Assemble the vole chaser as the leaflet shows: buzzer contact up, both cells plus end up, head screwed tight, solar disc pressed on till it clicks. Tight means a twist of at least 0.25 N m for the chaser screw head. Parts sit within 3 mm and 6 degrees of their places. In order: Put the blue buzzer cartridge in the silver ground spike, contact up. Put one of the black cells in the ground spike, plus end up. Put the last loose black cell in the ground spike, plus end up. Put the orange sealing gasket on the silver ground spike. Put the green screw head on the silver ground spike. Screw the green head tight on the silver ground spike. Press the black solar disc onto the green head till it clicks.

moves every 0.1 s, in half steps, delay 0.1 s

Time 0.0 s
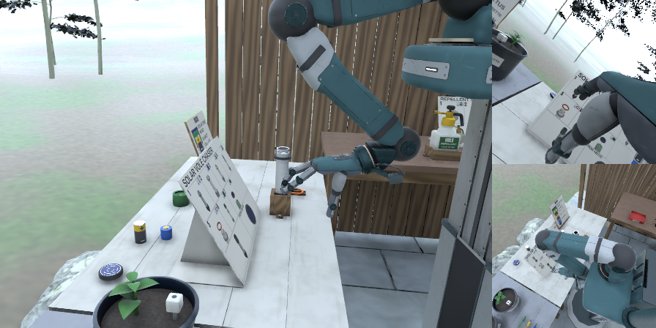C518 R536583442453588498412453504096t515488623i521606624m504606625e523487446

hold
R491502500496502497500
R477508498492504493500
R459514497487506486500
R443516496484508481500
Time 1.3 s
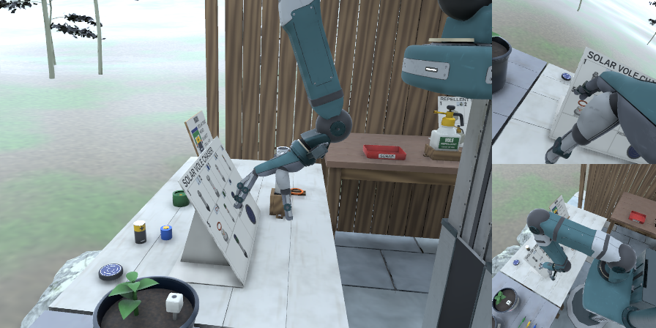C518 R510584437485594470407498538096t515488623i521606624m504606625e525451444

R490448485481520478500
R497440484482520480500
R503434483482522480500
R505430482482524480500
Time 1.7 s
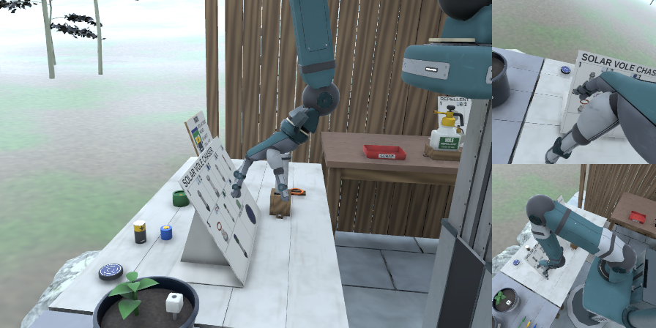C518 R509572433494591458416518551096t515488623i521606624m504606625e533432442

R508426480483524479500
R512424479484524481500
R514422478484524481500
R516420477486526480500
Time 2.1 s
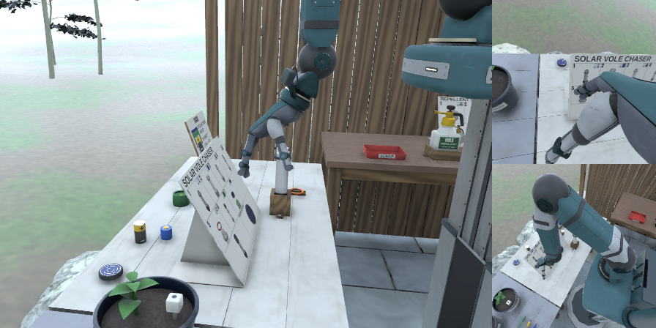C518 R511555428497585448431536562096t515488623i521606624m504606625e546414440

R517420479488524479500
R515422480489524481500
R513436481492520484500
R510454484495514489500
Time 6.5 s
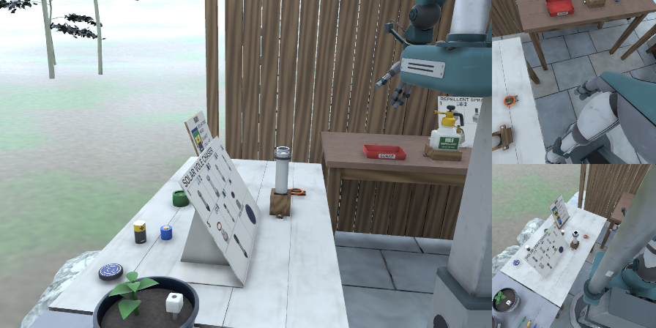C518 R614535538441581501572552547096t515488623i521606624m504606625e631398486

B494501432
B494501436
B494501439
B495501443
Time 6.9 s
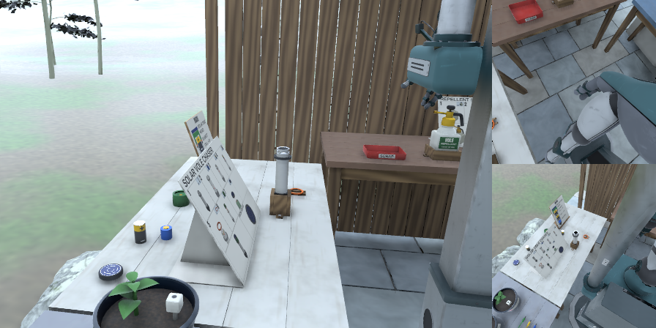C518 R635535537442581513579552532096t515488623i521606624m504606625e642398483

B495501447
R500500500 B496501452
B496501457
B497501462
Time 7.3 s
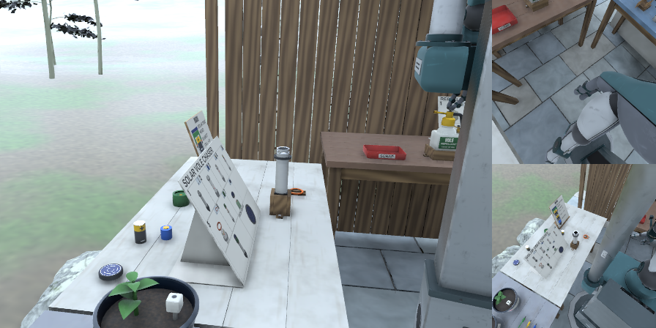C518 R651535534445581521583552520096t515488623i521606624m504606625e649398480

B497501467
R500500500 B497501472
B498501477
B499500483
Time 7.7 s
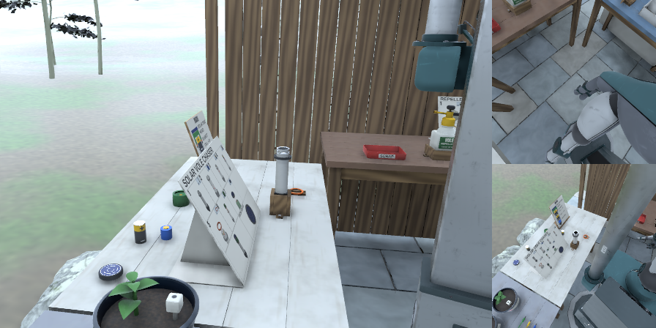C518 R660535531447581526585552513096t515488623i521606624m504606625e653398477

R498500501 B499500488
B499500493
B501500499
B503500505
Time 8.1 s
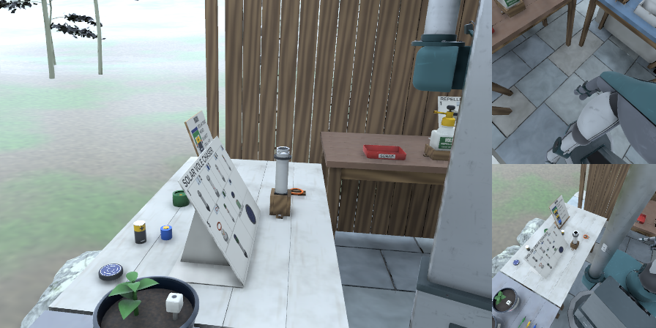C518 R662535530447581527585552511096t515488623i521606624m504606625e654398477

B506501511
B509501516
B513501521
B516501526
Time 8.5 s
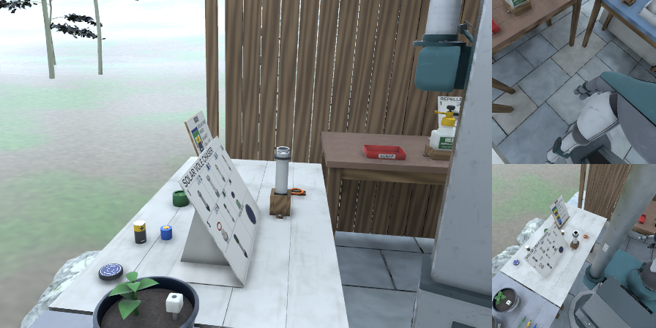C518 R658535535446581525584552515096t515488623i521606624m504606625e653398481

B519501531
R498500501 B522501535
B524501540
B527501546
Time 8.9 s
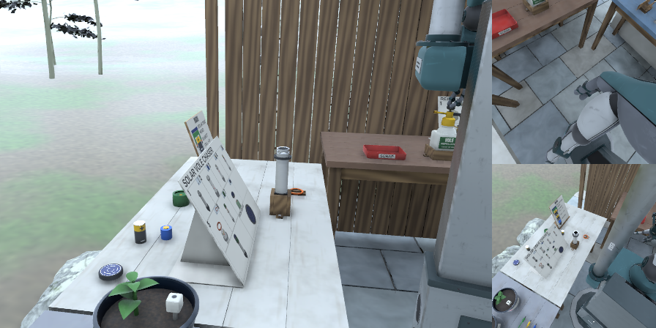C518 R649535545444581518582552525096t515488623i521606624m504606625e650398491

B530502551
B532502555
B534502558
B536502562
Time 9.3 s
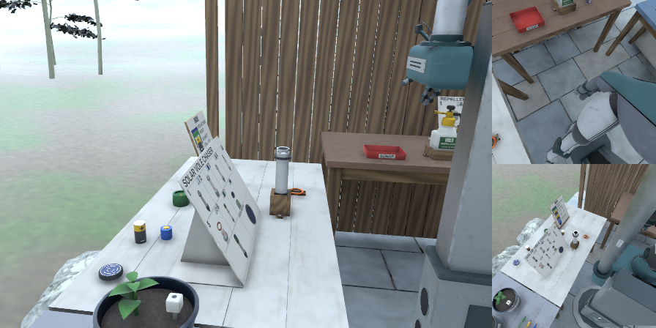C518 R633535559441580508576552539096t515488623i521606624m504606625e644398506

B539502567
R498500501 B541503571
B542503575
R498500501500498500500 B543503576
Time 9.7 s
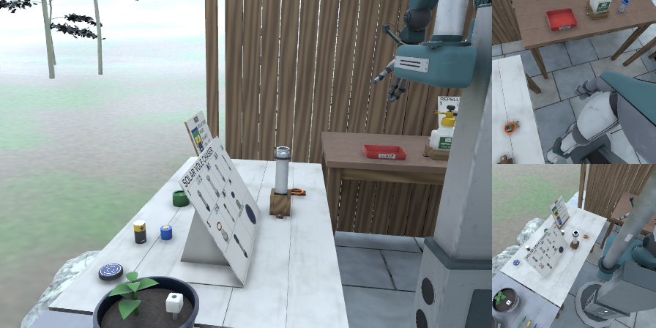C518 R611535572441580495566552554096t515488623i521606624m504606625e633398522

B544503578
R499500498500500500500 B545504581
B546504583
R498500501 B547504583
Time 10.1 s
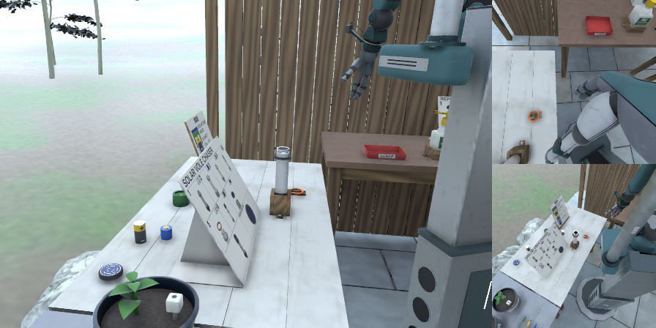C518 R582535580444581480550552569096t515488623i521606624m504606625e616398537

B548504583
B548504584
B548504584
B547504583
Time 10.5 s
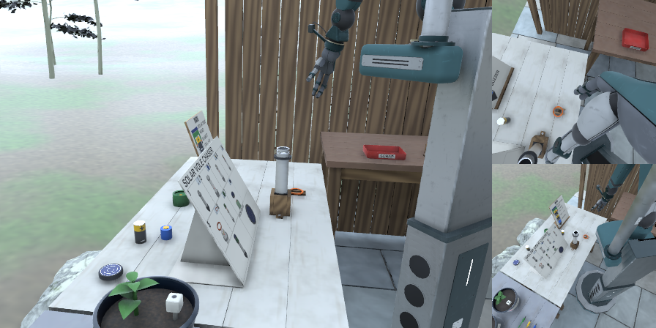C518 R551535581451581467531552580096t515488623i521606624m504606625e595398548

B546504582
B545504581
B545504578
B544504575
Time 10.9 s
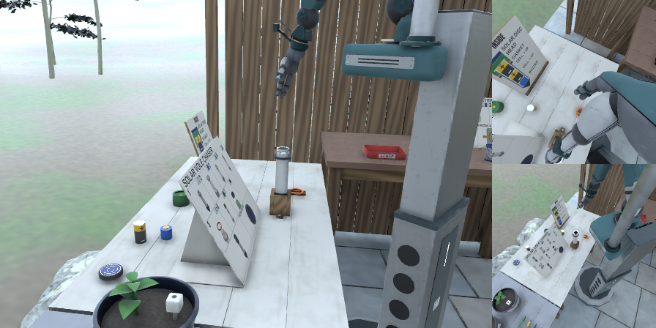C518 R522535574461581455510552585096t515488623i521606624m504606625e573398553

B542503574
B540503571
B539503567
B537503564
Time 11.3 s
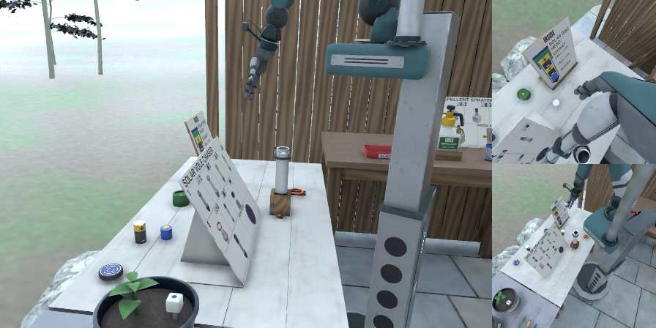C518 R498535561472581448490552585096t515488623i521606624m504606625e552398553

B535503560
B533502555
B531502550
B528502546
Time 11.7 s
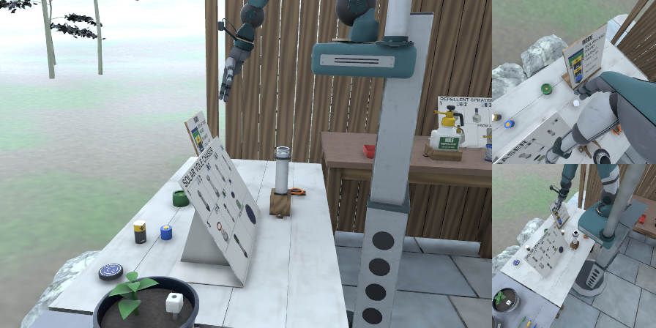C518 R481535547482581443475552582096t515488623i521606624m504606625e536398549

B525501541
B522501535
R503500501 B519501532
B516501527
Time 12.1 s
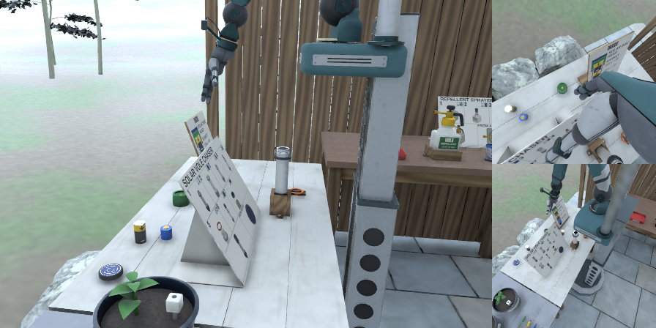C518 R471535536489581442465552578096t515488623i521606624m504606625e525398545

B513501522
B511501518
R501498502 B507501513
B504500508
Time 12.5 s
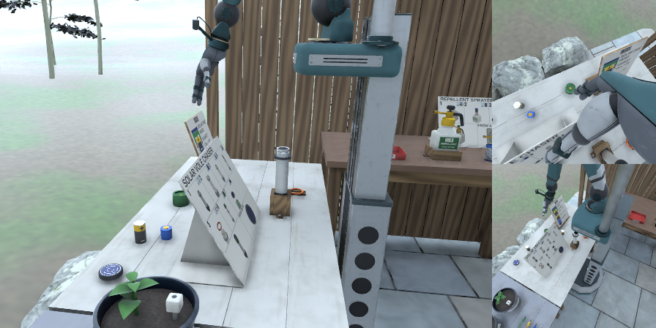C518 R467535531493581441461552576096t515488623i521606624m504606625e520398543

hold
hold
R500500500
hold
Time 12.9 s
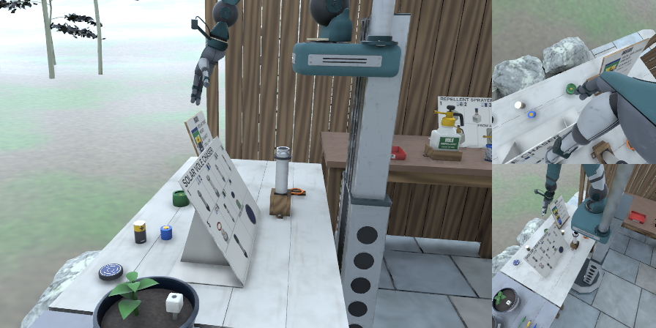C518 R467535531493581441460552576096t515488623i521606624m504606625e520398542

hold
hold
hold
R496512495498504496500t500509501i500491501m500490500
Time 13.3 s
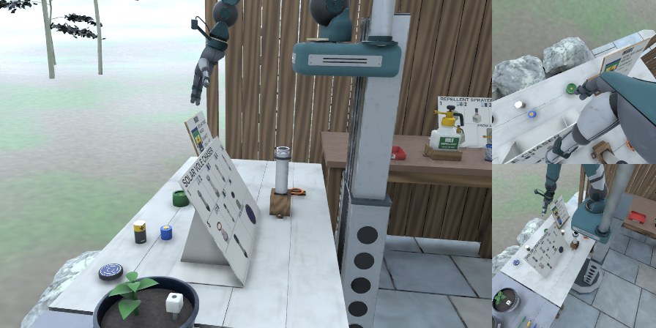C518 R467535531493581441460552576096t515488623i521606624m504606625e520398542

R490526489496510491500t500511501i500488501m500488500
R482540482495518485500t500513501i500486501m500488500
R477550475495522480500t500512500i500489500m500488500
R477556471496524478500t500512500i500490500m500488500
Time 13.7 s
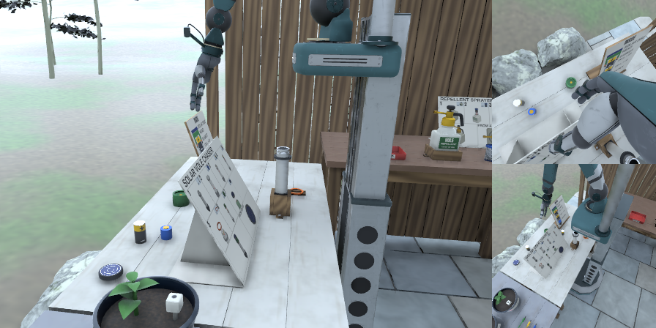C518 R464543527494579439475558578074t515502624i521590626m504592625e511404540

R476558474498526477500t500507500i500496500m500497500
R476560474500528476500t500504500i500497500m500497500
R476560472500528478500t500507500i500496500m500497500
R477558469503526479500t501516499i500490499m500493499
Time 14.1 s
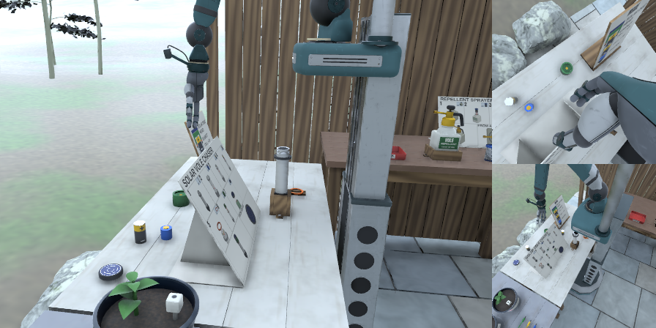C518 R459556521496580440502560580060t515510624i521584626m504585625e498416534

R477558471505526478500t500503500i500498500m500499500
R477558471508528479500t500495500i500502500m500501500
R476558472508528480500m500502500
R477558469510526480500
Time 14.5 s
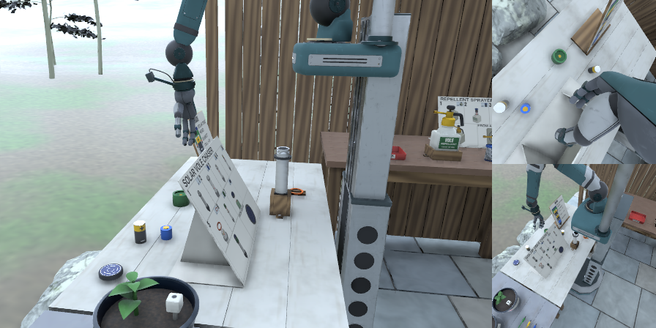C518 R454569514498583444528554579056t515512624i521582625m504584625e489430528

R477558469512526479500t500498500
R477558469513526481500
R477558469516526482500
R477556469516524483500
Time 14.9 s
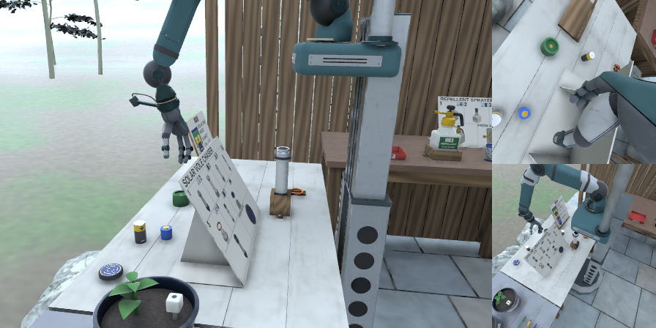C518 R449582508501589454551540577058t515510624i521583625m504584625e482449522

R476556472517524485500
R476554474517522485500
R479548475518520487500
R484538481515516490500
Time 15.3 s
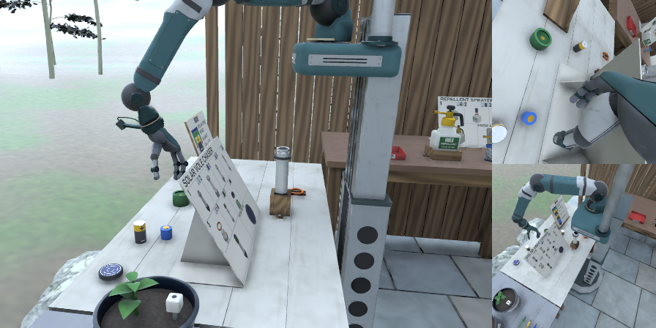C518 R444594502505594466567522571058t515510624i521583625m504584625e480470516

R490524487509510496500
R494512496504506498500
hold
hold
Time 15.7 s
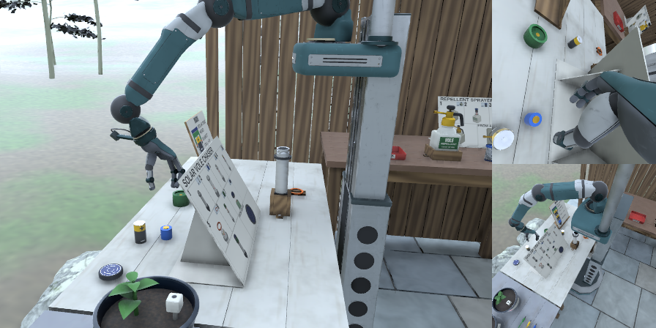C518 R443597501506595470571517568058t515510624i521583625m504584625e481479515

hold
R500500500
R500508500e500508500
R500524500e500524500
R500540500e500540500
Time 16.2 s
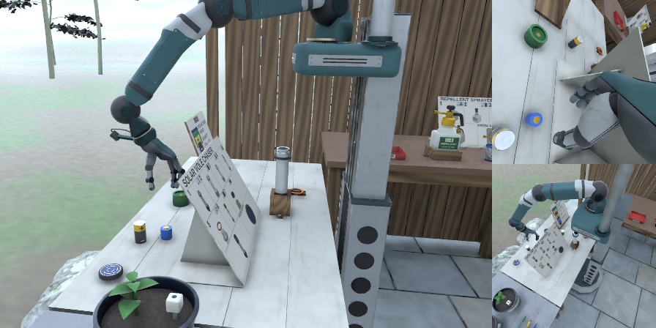C518 R442599501506595470571517568058t515510624i521583625m504584625e481481515

R500550500500500500500e500550500
R500556500e500556500
R500550500e500550500
R500544500e500544500
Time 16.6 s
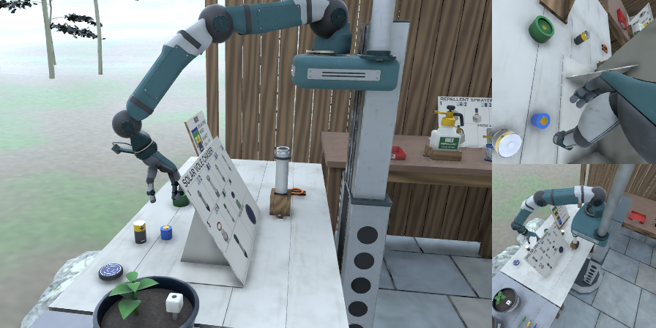C518 R443610501506595470571517568058t515510624i521583625m504584625e481492515

R500540500e500540500
R500538500e500538500
R500530500e497532499
R500516500e499514498
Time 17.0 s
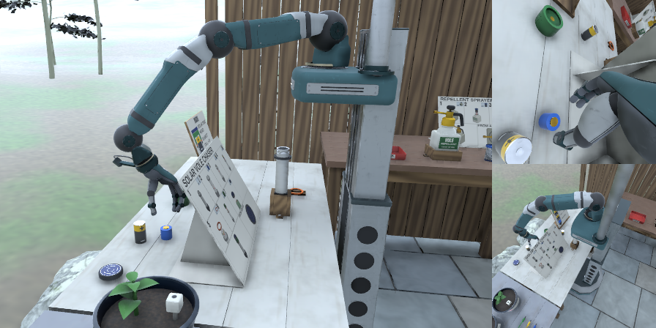C518 R443619501506595470571517568058t515510624i521583625m504584625e481501515

hold
hold
hold
hold
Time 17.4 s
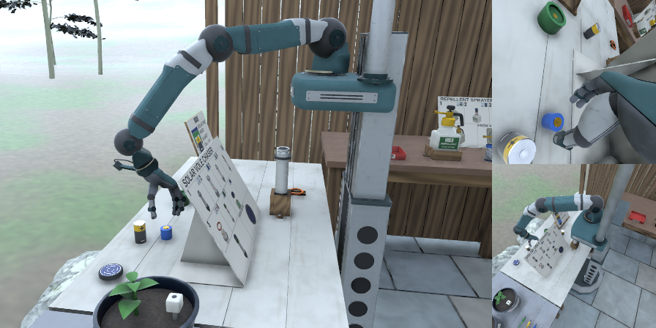C518 R442620501506595470571518568058t515510624i521583625m504584625e481501515

R503518496500498500500
R505534491
R505542491500498500500
R503542492500498500500
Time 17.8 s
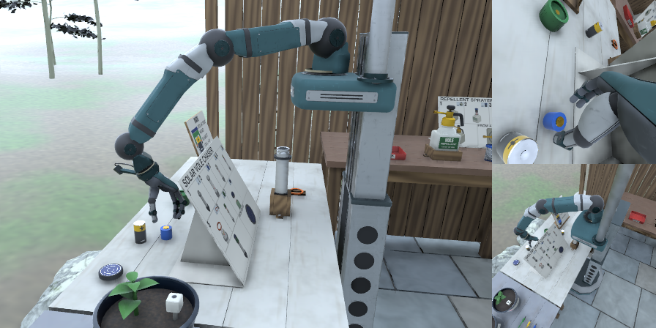C518 R443624499506595470570517569058t515510624i521583625m504584625e482507515

R503536492500498500500
R502528495
R501514497
R500504500
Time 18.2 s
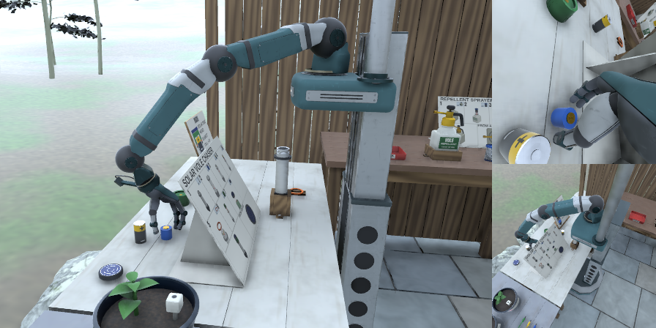C518 R444631498507595470570517570058t515510624i521583625m504584625e483515514

hold
Rt500506500i500494500m500494500
Rt500512500i500488500m500488500
Rt500512500i500488500m500488500
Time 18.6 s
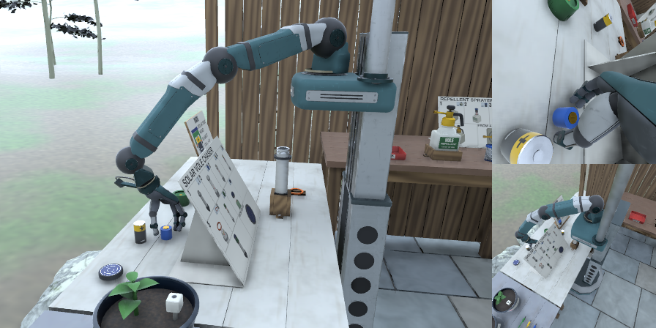C518 R444631498507595470569517570048t515515625i521578626m504578625e483515514

Rt500511500i500488500m500488500
Rt500510500i500488500m500489500
Rt500510500i500494500m500489500
Rt500502499i500498499m500502500
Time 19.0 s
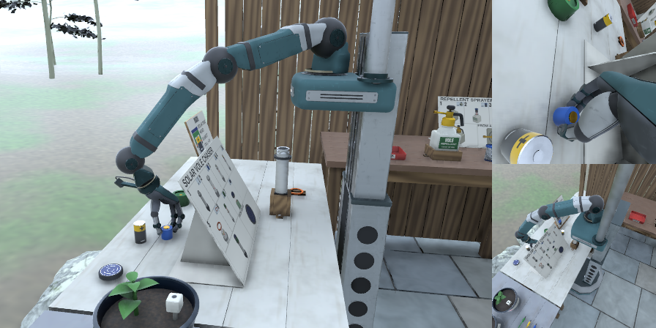C518 R444631498507595470570517570029t515523625i521567626m504565626e483515514

Rt501509497i500495498m500502499
Rt502515496i499491497m500500498
Rt502514496i499490497
Rt502515497i499487497m500495499
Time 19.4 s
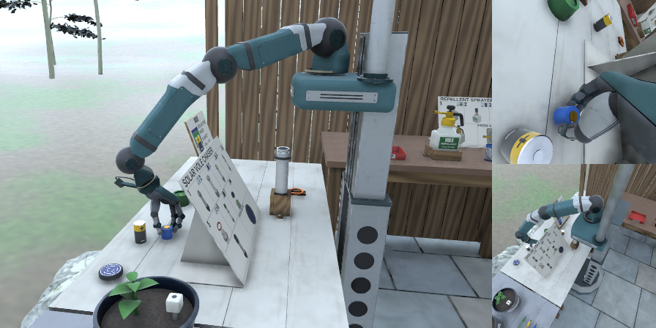C518 R444631498507595470570517570028t515525624i521568626m504567625e483515514

hold
hold
Rt502515496
hold
R500498500
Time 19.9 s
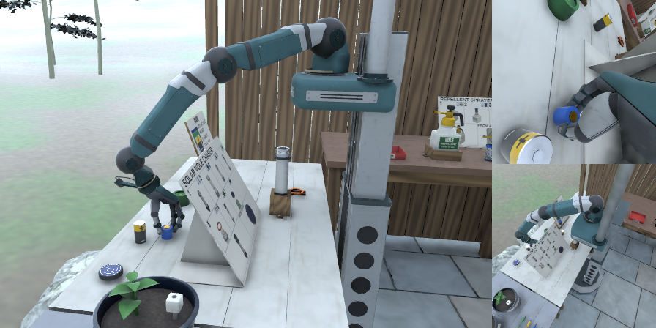C518 R444631498507595470570517570027t515525624i521568626m504566625e483515514

R499480503
R501458506
R501432517500502500500
R503414530500506500500
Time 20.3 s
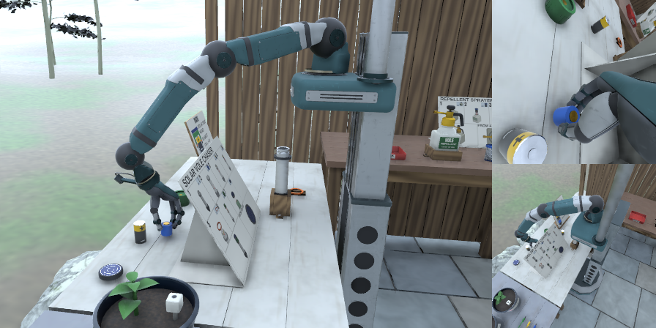C518 R444625499506595470570517570027t515525624i521568626m504566625e481503515

R503404539500508500500
R504402545500510500500
R504402545501510497500
R504402547501510497500
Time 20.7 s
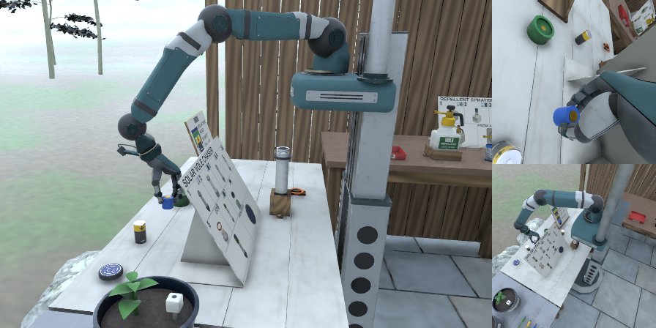C518 R444605508503595469574518565027t515525624i521568626m504566625e480480521

R504404545501510497500
R504404545502510499500
R505402544500510500500
R506402546501510497500
